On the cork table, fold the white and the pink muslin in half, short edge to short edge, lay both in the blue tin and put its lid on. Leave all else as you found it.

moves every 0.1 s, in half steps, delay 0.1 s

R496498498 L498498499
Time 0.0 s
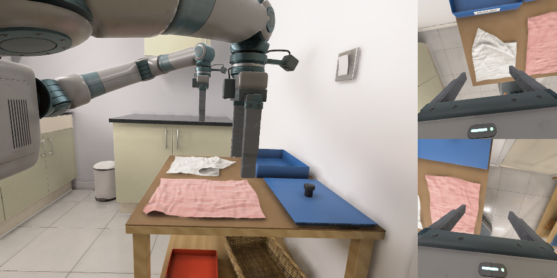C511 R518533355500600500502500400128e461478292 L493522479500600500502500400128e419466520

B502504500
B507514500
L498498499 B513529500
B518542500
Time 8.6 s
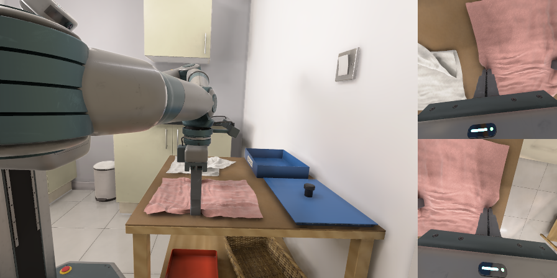C511 R494570371500600500503500400002e461499293 L493570420500600501503501400002e478475499

R479444503500528500500 L479444501
R471442506498532499500 L472442502
R463452507500536500500 L466452501
R459462507499536502500 L460462501
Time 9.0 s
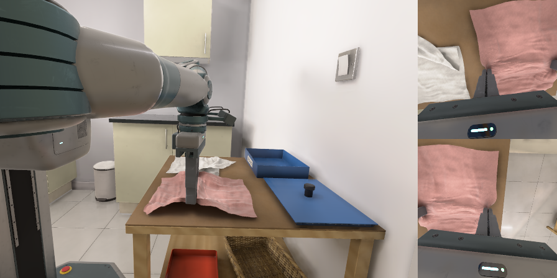C511 R491561372500600500487500401002e461495292 L490561420500600501503501400002e476471500

R454472504499538502500 L455472501e491476505
R449478504500538500500 L451478501499502502500e491478505
R446480505500540500500 L448480502
R446482505500540500500 L446482501
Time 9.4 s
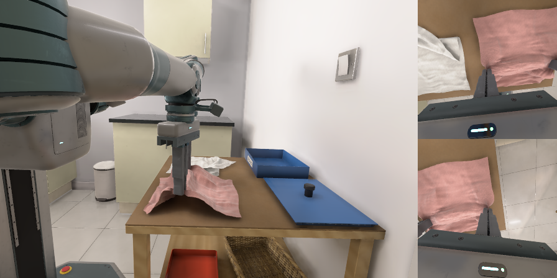C511 R483557372500600500466500406002e460492291 L482557420500600501502501400002e474466500

R446484505499538502500e494482495 L448482502500502500500
R445486504499538502500e495482497 L448486502
R442490505500538504500e495484497 L445492503501502503500
R440496504499538506500 L442498501499500506500
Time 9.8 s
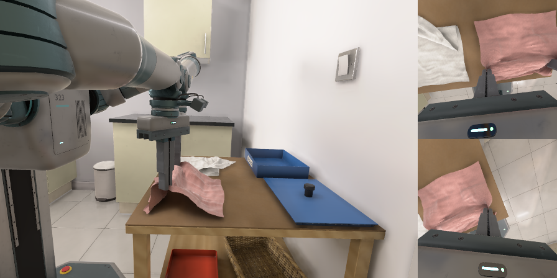C511 R474554373500600500445500416002e458488290 L474554420500600500501500400002e473462501

R437508505497538510500 L437508501500500509500
R436516505497536512500 L436516500498500513500
R434524504498534514500 L433524501499500515500
R432530503497532516500 L430530502498500517500
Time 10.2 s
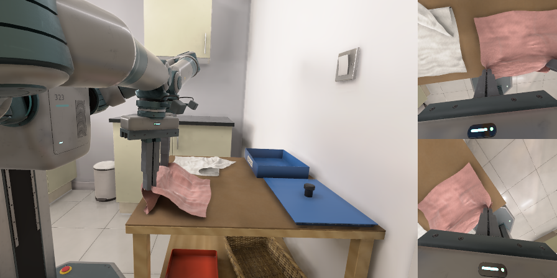C511 R464556374495600499428496431002e458487290 L463556420495600500501500400002e473462500

R428532503497530521500 L428532501499500520500
R425530504496526522500e505518503 L424530501500500522500
R423524503497520525500 L424524501500500527500e514538494
R424518501498514528500 L424518501500500529500
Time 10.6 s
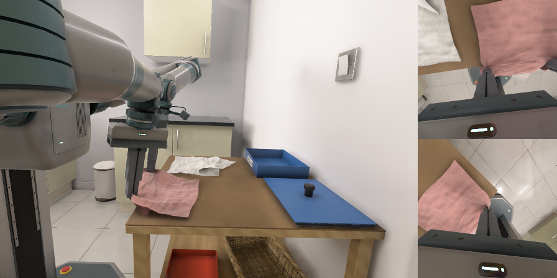C511 R452561374483599499418486444002e459491290 L451561420483599500501500400002e475467499

R426510502500508529500 L427510500500500529500
R427506500499504530500 L428506501500500529500
R426500502499502530500 L433502501500500527500
R423498503500500531500 L432500503499500526500
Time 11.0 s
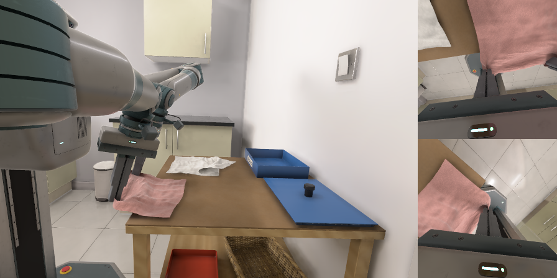C511 R441564374469595499418473449002e459493290 L440563419467594500501501400002e477473499

R422498505500498531500 L434500504499500526500
R420498504501498534500e503526504 L435500502499500526500
R428498503500498533500 L437500503500500529500
R431500500500500533500 L437500501500500529500
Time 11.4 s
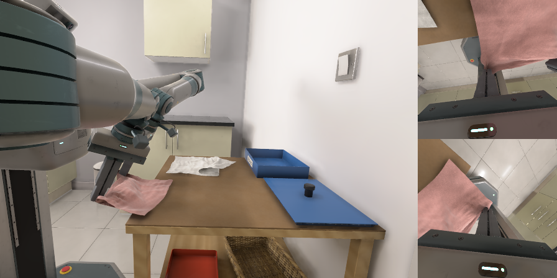C511 R430564374455589499423461449002e460497291 L429564419453588499501500400002e479480499

R427498500500500533500 L435500502500500529500e509546500
R418498500500500533500 L432500503500502527500e510546498
R416498499500498533500 L433500505501502525500
R429500499500500529500 L441500507500502522500
